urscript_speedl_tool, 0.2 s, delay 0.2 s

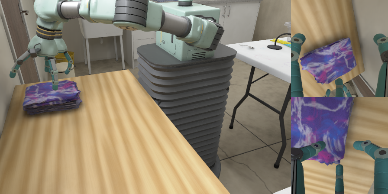R -398 399 952, -8 99 -15, 0 15 99, 66, tips 0 -41 147, 35 20 147, -35 20 147. L -385 334 756, -34 94 -7, -80 -32 -51, 142, tips 0 82 146, 71 -41 147, -71 -41 146. Base. Camera 509, 0 49 87, 100 0 0

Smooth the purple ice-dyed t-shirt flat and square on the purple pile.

speedl(in_tool([-0.044, -0.003, 0.030, -0.10, -0.15, -0.42]), a=5) # right
rq_move(137) # right
set_thumb([0.000, 0.000, 0.000]) # right
set_index([0.000, 0.000, 0.000]) # right
set_middle([0.000, 0.000, 0.000]) # right
speedl(in_tool([0.000, 0.000, 0.000, 0.00, 0.00, 0.00]), a=5) # left
rq_move(0) # left
set_thumb([0.000, 0.000, 0.000]) # left
set_index([0.000, 0.000, 0.000]) # left
set_middle([0.000, 0.000, 0.000]) # left
set_base([0.000, 0.000, 0.00])
